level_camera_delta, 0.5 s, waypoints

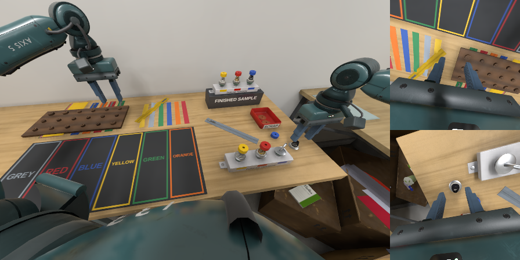R 365 328 298, 1 100 -2, -99 1 -15, 44. L -291 241 398, 1 100 0, -98 1 -17, 43. Base. Head 15 45. Camera 383, 0 71 71, 100 0 0

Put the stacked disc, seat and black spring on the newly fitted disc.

R499542500 L501500500500500500500 B500500500
